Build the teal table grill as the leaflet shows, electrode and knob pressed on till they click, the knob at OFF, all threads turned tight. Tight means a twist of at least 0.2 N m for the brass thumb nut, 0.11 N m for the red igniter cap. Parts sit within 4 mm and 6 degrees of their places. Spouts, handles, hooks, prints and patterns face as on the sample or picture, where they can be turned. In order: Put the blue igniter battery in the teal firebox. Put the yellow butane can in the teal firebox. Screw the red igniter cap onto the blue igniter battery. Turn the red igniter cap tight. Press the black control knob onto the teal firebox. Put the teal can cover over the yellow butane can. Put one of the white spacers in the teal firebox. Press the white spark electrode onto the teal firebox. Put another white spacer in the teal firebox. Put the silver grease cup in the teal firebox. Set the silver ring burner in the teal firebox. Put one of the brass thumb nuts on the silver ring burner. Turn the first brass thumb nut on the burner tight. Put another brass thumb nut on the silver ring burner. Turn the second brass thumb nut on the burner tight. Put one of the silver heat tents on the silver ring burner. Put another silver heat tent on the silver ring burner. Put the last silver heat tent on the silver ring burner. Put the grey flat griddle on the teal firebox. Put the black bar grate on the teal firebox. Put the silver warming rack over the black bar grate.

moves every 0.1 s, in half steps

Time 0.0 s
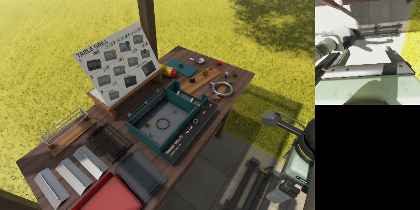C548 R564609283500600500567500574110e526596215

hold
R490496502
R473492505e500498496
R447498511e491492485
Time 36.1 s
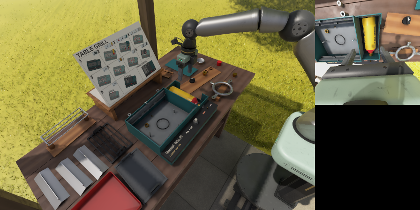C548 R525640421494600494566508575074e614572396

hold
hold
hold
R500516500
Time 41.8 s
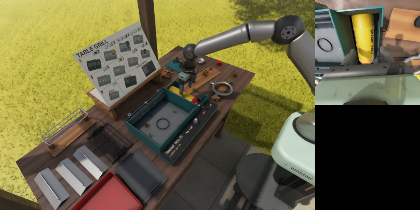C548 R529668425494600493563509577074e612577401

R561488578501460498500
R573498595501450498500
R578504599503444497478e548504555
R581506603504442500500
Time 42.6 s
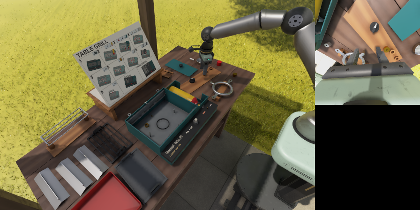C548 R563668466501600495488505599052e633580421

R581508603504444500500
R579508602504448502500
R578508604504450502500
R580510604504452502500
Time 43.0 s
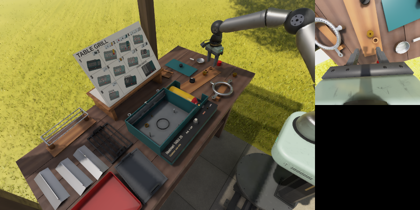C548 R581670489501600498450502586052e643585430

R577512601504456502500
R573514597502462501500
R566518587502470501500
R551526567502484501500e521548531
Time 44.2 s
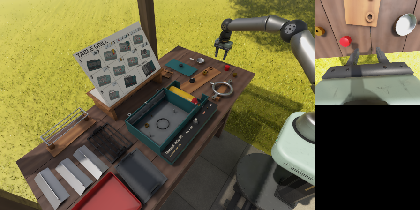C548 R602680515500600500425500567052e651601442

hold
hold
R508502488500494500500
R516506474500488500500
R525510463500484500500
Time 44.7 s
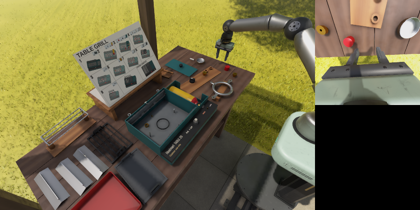C548 R604681511500600500422500562052e654598441

R531514457500482500500
R531514455499480502500
R529512456497480501500
R524518462498482499500
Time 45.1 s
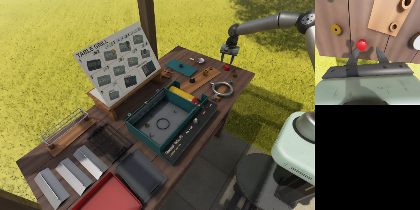C548 R610684501500600500413500550052e662590438

R519522473500486500500
R511522485
R504520495
R500512500
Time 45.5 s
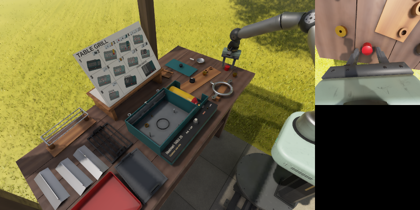C548 R612689498500600500411500546052e665589437

R500506500
hold
R500500500500500500460
R500500500500500500460
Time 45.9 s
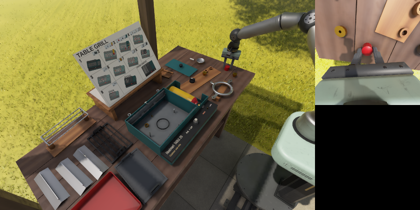C548 R612689498500600500411500546032e664589437

R500500500500500500466
hold
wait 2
R498480499
R498456495500496500500
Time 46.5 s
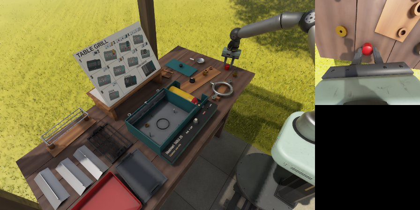C548 R612686498500600500411500545032e664588437

R488434479500480500500
R473422457500462500500
R456426427500450500500
R444440405498444499500e501454463
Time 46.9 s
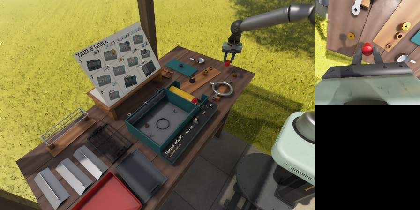C548 R604671486500600500401500517032e665579430

R439458393498442499500e496462465
R436470390500440500500e491466467
R433476386500438500500
R433478386498438499500
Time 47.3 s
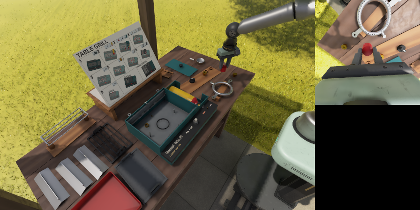C548 R590664462500600500405500470032e663571423

R433480386498440499500
R435478387500440500500
R433478386499440502500
R433478386497442501500
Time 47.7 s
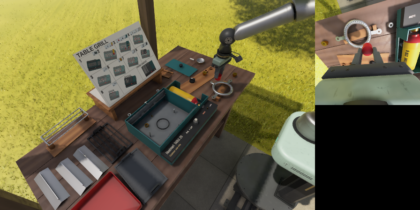C548 R574659437500600500428500431032e657567418

R434478389498444499500
R433478386500444500500e455506493
R433480386499446502500
R434480389500448500500
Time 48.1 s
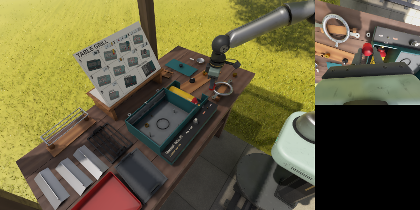C548 R559655413500600500463500407032e647568416

R435478387500452500500
R433480386499454502500
R432486388497458501500
R436496390498462499500
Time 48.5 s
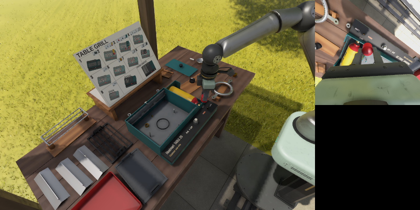C548 R544651388501600500496500400032e631571412

R445514403500474500500
R456532423500486500500
R473542453499494502500
R487542476
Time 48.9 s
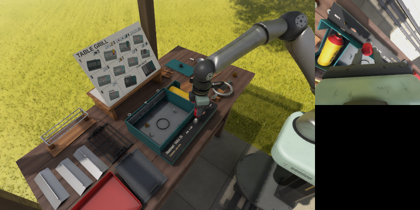C548 R535658374500600500506500400032e617577407

R498538490
R499534497
R499528497e490516507
R501524498
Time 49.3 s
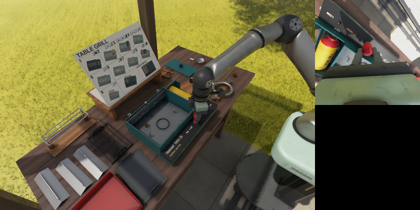C548 R535665373500600500506500400032e615580407

hold
R500504500
hold
R500500500
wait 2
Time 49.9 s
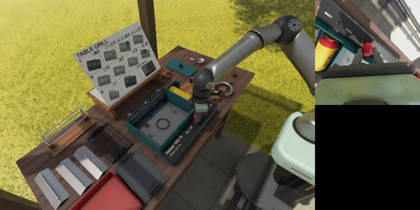C548 R535666373500600500506500400032e614581408

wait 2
R500502500
R497506501
R496510500
R496512498
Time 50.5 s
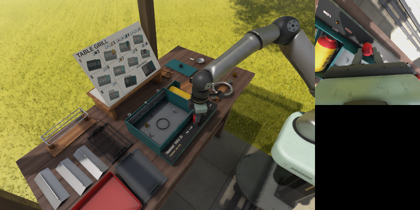C548 R535668373500600500506500400032e614581408

R498512499
R500510500
R502510501
hold
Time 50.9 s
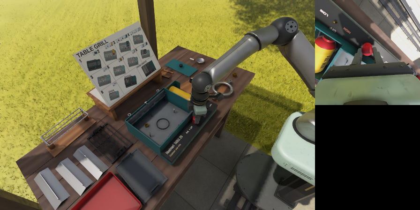C548 R534669373500600500506500400032e613582408

R502504501501500498500
hold
hold
R502504501501550498500
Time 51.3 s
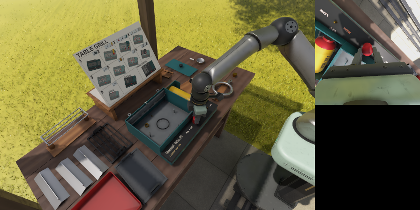C548 R534669373500600500501500400032e613582408

R501504503501598498500
R502504501501614498500
R502504501501616498500
R502504501501618498500e500474465
